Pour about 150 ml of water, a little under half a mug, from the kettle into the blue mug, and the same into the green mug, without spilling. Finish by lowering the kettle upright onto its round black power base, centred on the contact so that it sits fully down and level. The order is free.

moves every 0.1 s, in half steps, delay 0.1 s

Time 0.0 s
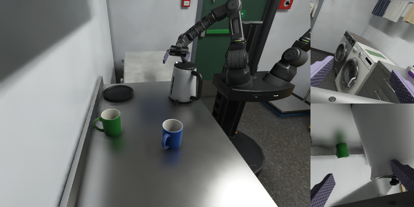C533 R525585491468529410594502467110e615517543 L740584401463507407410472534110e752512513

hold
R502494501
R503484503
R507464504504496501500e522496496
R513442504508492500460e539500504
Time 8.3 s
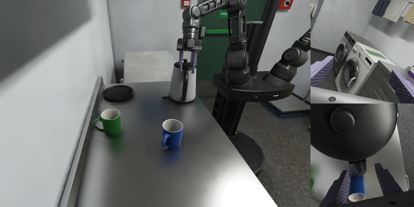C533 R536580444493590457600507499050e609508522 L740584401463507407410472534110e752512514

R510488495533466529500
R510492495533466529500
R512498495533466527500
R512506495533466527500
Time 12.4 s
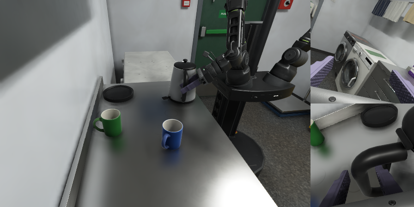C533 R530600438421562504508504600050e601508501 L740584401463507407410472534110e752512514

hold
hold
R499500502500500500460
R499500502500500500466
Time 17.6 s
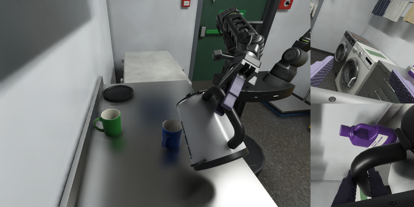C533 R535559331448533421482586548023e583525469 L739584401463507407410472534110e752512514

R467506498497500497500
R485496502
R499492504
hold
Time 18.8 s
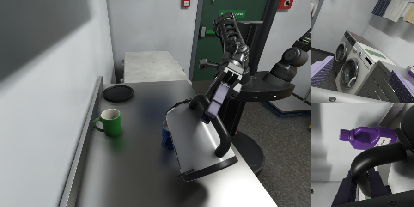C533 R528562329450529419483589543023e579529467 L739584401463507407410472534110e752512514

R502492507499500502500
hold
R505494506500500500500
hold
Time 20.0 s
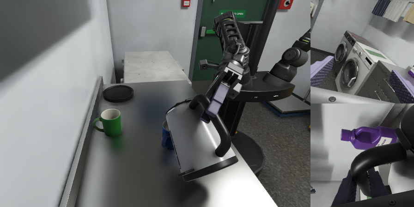C533 R528562330449528419482589542023e579529467 L739584401463507407410472534110e752512514

hold
hold
hold
hold
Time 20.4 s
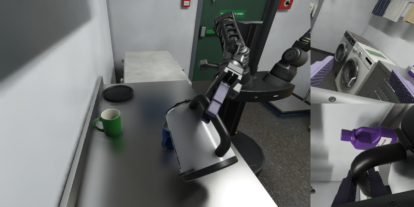C533 R528562330449528419482589542023e579529467 L739584401463507407410472534110e752512514

hold
hold
hold
hold
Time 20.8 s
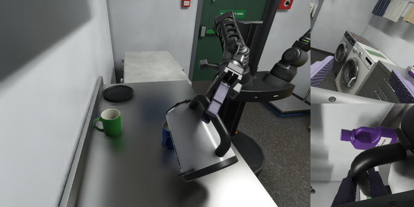C533 R528562330449528419483589542023e579529467 L739584401463507407410472534110e752512514

hold
hold
hold
hold
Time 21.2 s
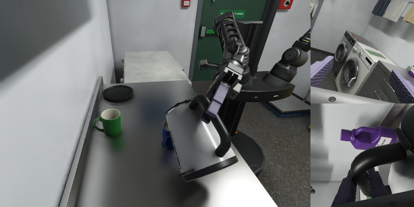C533 R528562330449529419483589542023e579529467 L739584401463507407410472534110e752512514

hold
hold
hold
hold
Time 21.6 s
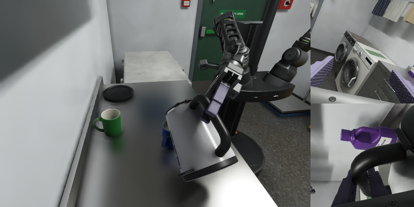C533 R528562330449529419483589542023e579529467 L739584401463507407410472534110e752512514

hold
hold
hold
hold
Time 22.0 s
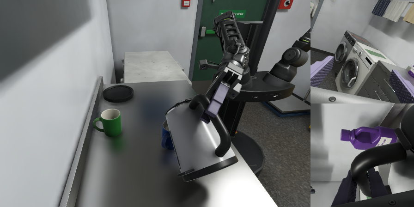C533 R528562330449529419483589542023e579529467 L739584401463507407410472534110e752512514

hold
hold
hold
hold
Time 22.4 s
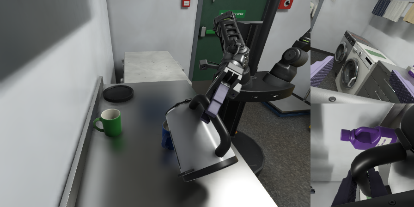C533 R528562330449529419483589542023e579529467 L739584401463507407410472534110e752512514

hold
hold
hold
hold
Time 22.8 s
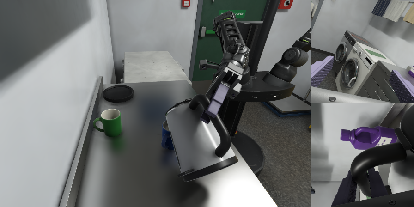C533 R528562330449529419483589542023e579529467 L739584401463507407410472534110e752512514

R500492515494500498500
R495496522490500497500
R493500527491500495500e480502523
R498506527493500496500e460518527
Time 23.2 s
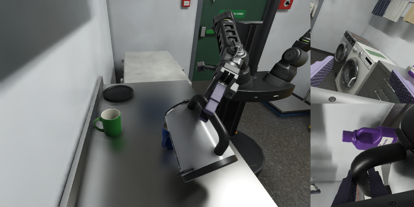C533 R527563332450525417484591537023e579528469 L740584401463507407410472534110e752512514

R497498524489498496500e440534536
R493490527485498493500e428550542
R492478533482500492500e431556547
R495468530479500493500e441556542
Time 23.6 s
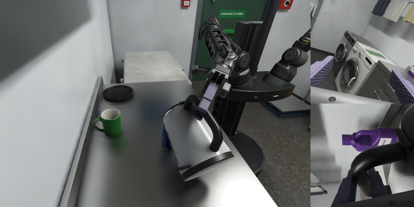C533 R525565337451521415489595530023e567535477 L739584401463507407410472534110e752512514

R497468524481498494500e454552534
R500472519485498495500e469540524
R502476515487500496500e476534516
R503480509e483526507
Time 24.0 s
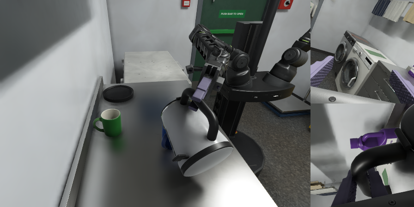C533 R522561343452513413492598519023e557545486 L739584401463507407410472534110e752512514

R505486504494498498500
R506488502e489522501
R503488503494500498500e489524501
R503488505494500498500e491520501
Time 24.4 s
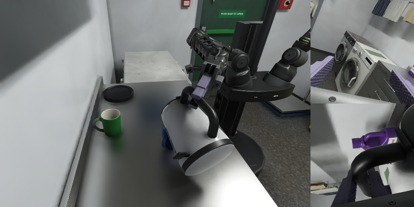C533 R522560343452512413494598517023e554549487 L739584401463507407410472534110e752512514

R503488505e489522501
R503490505494500498500e489522501
R503488505e490524499
Re492522500
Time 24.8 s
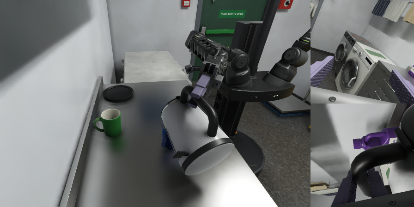C533 R522559344452511413494599515023e552553488 L739584401463507407410472534110e752511514

R503488505494500498500e492522500
Re492524500
R503490505e492522500
Re492524500
